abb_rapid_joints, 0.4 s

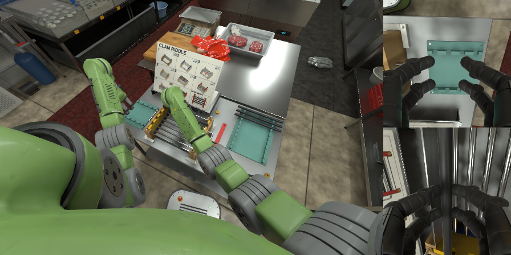R joints -45 32 15 56 126 113 19, 553 164 108, 33 -8 -94, -91 22 -34, 10, tips 18 -13 145, 18 12 146, -18 12 146, -18 -14 146. L joints 36 5 67 37 126 140 -13, 478 483 167, 0 0 -100, 24 97 0, 34, tips 18 25 147, 18 -25 147, -18 -24 146, -18 25 147. Torso joints 762. Base. Head 13 60. Camera 99 19 784, 49 11 -87, 23 -97 0
T_ROB_R: MoveAbsJ [-44.5,32.2,15.3,55.8,125.9,112.8,19.1], vmax, fine, tool0;
T_ROB_R: g_MoveTo 9.9;
T_ROB_R: Set_thumb [18.4,-13.4,145.5];
T_ROB_R: Set_index [18.4,12.5,145.6];
T_ROB_R: Set_middle [-18.4,12.2,145.7];
T_ROB_R: Set_ring [-18.4,-13.6,145.8];
T_ROB_L: MoveAbsJ [35.7,5.0,67.2,36.6,126.3,139.9,-13.4], vmax, fine, tool0;
T_ROB_L: g_MoveTo 33.6;
T_ROB_L: Set_thumb [18.4,25.1,147.0];
T_ROB_L: Set_index [18.4,-24.5,146.6];
T_ROB_L: Set_middle [-18.4,-24.5,146.5];
T_ROB_L: Set_ring [-18.4,25.2,146.7];
Set_torso [762.1];
Set_base [0.0,0.0,0.0];
Set_head [13.1,59.9];

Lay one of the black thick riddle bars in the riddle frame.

T_ROB_R: MoveAbsJ [-44.5,32.8,13.1,54.6,128.0,108.8,22.0], vmax, fine, tool0;
T_ROB_R: g_MoveTo 0.0;
T_ROB_R: Set_thumb [18.4,-0.4,139.5];
T_ROB_R: Set_index [18.4,-7.3,136.6];
T_ROB_R: Set_middle [-18.4,-7.7,135.8];
T_ROB_R: Set_ring [-18.4,7.3,135.9];
T_ROB_L: MoveAbsJ [35.7,5.1,67.1,36.6,126.3,139.9,-13.4], vmax, fine, tool0;
T_ROB_L: g_MoveTo 34.1;
T_ROB_L: Set_thumb [18.4,24.5,146.6];
T_ROB_L: Set_index [18.4,-25.2,146.7];
T_ROB_L: Set_middle [-18.4,-25.2,146.6];
T_ROB_L: Set_ring [-18.4,25.5,146.8];
Set_base [0.1,0.0,0.0];
Set_head [13.0,59.7];
